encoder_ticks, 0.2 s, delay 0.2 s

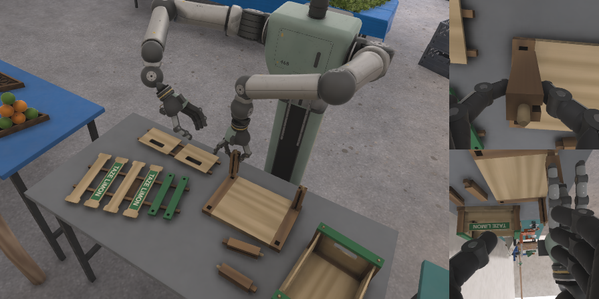R joints 107 69 -113 106 -48 40 -41, 502 -228 1069, -1 73 -69, -100 0 1, 53, tips 0 -36 144, 23 34 147, 0 34 147, -23 35 147. L joints 100 -4 -110 96 -68 8 99, 428 -89 948, 0 -1 -100, 1 100 -1, 23, tips 0 21 144, 23 -78 145, 0 -20 146, -23 -78 145. Torso joints 788. Base. Camera 1241 265 1827, -65 -32 -69, -49 87 6
3269,2837,757,3253,1497,2498,1579,53,0,-36,144,23,34,147,0,34,147,-23,35,147,3191,2007,801,3141,1274,2140,3176,23,0,21,144,23,-78,145,0,-20,146,-23,-78,145,788,0,0,2048

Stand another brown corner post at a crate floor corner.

3269,2838,757,3253,1497,2498,1579,54,0,-37,144,23,35,146,0,35,147,-23,35,147,3183,2001,794,3144,1283,2126,3162,8,0,3,137,23,-78,145,0,8,133,-23,-77,145,788,0,0,2048
